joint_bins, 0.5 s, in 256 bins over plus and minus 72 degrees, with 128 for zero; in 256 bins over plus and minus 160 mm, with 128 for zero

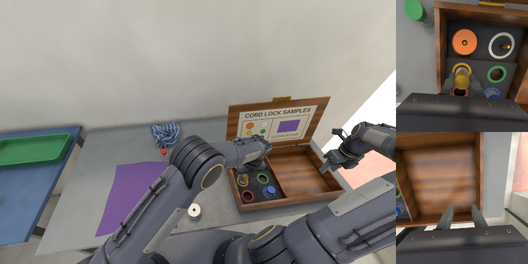R joints 67 26 19 83 -24 58 -41, 322 -610 932, 0 0 -100, 0 -100 0, 42. L joints -59 76 -6 61 -6 59 60, 367 -270 871, 0 0 -100, 0 -100 0, 33. Torso joints 528. Base. Head -8 47. Camera 51 -14 1544, 67 -9 -73, -14 -99 0

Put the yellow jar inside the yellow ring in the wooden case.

128 128 128 128 128 128 128 97 129 131 128 128 128 125 128 111 128 128 128 128 128 128
